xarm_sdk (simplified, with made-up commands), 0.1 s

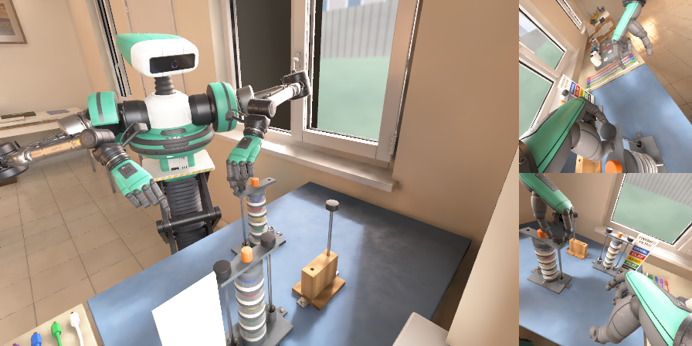R 416 -87 234, -10 31 -94, 94 34 1, 49, tips 15 3 124, 15 90 125, 6 44 75, -10 40 66, -22 39 59. L 455 135 255, 0 0 -100, -59 81 0, 14, tips 16 -28 124, 16 -69 125, 6 -45 63, -10 -42 56, -22 -41 51. Base. Camera 1095 -55 583, -85 33 -41, 38 92 -5
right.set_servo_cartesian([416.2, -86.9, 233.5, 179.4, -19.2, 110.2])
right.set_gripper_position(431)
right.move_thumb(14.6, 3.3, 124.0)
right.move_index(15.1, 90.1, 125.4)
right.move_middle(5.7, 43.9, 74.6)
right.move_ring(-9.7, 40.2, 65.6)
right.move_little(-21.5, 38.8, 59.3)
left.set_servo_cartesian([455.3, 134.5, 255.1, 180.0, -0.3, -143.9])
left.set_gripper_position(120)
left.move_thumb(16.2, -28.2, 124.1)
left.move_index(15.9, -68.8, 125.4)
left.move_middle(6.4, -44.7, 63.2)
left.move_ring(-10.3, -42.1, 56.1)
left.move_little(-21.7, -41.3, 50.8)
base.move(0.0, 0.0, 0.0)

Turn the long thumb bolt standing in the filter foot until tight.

right.set_servo_cartesian([415.7, -87.1, 233.6, 179.4, -19.2, 110.3])
right.move_thumb(14.7, 3.4, 124.0)
right.move_index(15.2, 90.3, 125.4)
right.move_middle(5.7, 44.0, 74.7)
right.move_ring(-9.7, 40.2, 64.9)
right.move_little(-21.4, 38.9, 59.3)
left.set_servo_cartesian([455.0, 135.4, 256.7, 180.0, -0.3, -167.9])
left.set_gripper_position(1)
left.move_thumb(17.4, -46.8, 118.1)
left.move_index(18.5, -47.5, 118.9)
left.move_middle(6.4, -44.8, 63.2)
left.move_ring(-10.5, -42.4, 56.1)
left.move_little(-20.9, -40.4, 51.3)
base.move(0.0, 0.1, 0.0)
